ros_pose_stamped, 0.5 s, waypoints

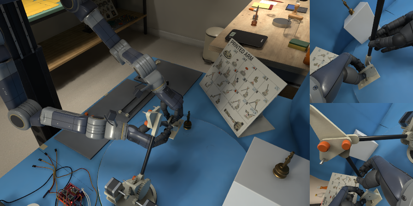R 650 -41 207, 46 89 2, 83 -43 -35, 5, tips 16 36 124, 21 56 126, 4 55 126, -12 50 122, -28 52 109. L 625 56 152, 0 6 -100, -100 -1 0, 2, tips 16 -38 125, 24 -55 125, 7 -55 125, -10 -43 56, -22 -42 51. Base. Camera 901 -576 816, -37 67 -65, 88 48 -1
right_pose: {position: {x: 0.6503, y: -0.0406, z: 0.2067}, orientation: {x: -0.652, y: -0.249, z: -0.537, w: 0.473}}
right_gripper: {position: 0.0053}
right_thumb: {thumb_x: 0.0155, thumb_y: 0.0355, thumb_z: 0.1241}
right_index: {index_x: 0.0210, index_y: 0.0561, index_z: 0.1256}
right_middle: {middle_x: 0.0042, middle_y: 0.0555, middle_z: 0.1257}
right_ring: {ring_x: -0.0122, ring_y: 0.0496, ring_z: 0.1217}
right_little: {little_x: -0.0276, little_y: 0.0516, little_z: 0.1091}
left_pose: {position: {x: 0.6248, y: 0.0556, z: 0.1515}, orientation: {x: -0.711, y: 0.703, z: 0.023, w: 0.022}}
left_gripper: {position: 0.0022}
left_thumb: {thumb_x: 0.0156, thumb_y: -0.0378, thumb_z: 0.1245}
left_index: {index_x: 0.0242, index_y: -0.0551, index_z: 0.1252}
left_middle: {middle_x: 0.0068, middle_y: -0.0549, middle_z: 0.1254}
left_ring: {ring_x: -0.0104, ring_y: -0.0426, ring_z: 0.0560}
left_little: {little_x: -0.0219, little_y: -0.0417, little_z: 0.0506}
base: {forward: 0.0000, left: 0.0000, turn_left: 0.000}

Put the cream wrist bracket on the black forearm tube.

right_pose: {position: {x: 0.6502, y: -0.0407, z: 0.2067}, orientation: {x: -0.652, y: -0.249, z: -0.537, w: 0.473}}
right_gripper: {position: 0.0000}
right_thumb: {thumb_x: 0.0171, thumb_y: 0.0514, thumb_z: 0.1183}
right_index: {index_x: 0.0201, index_y: 0.0467, index_z: 0.1219}
right_middle: {middle_x: 0.0046, middle_y: 0.0504, middle_z: 0.1232}
right_ring: {ring_x: -0.0122, ring_y: 0.0500, ring_z: 0.1217}
right_little: {little_x: -0.0276, little_y: 0.0520, little_z: 0.1091}
left_pose: {position: {x: 0.6298, y: 0.0552, z: 0.1499}, orientation: {x: -0.674, y: 0.738, z: 0.020, w: 0.006}}
left_gripper: {position: 0.0000}
left_thumb: {thumb_x: 0.0192, thumb_y: -0.0651, thumb_z: 0.1124}
left_index: {index_x: 0.0208, index_y: -0.0407, index_z: 0.1191}
left_middle: {middle_x: 0.0050, middle_y: -0.0419, middle_z: 0.1184}
left_ring: {ring_x: -0.0106, ring_y: -0.0428, ring_z: 0.0558}
left_little: {little_x: -0.0215, little_y: -0.0417, little_z: 0.0506}
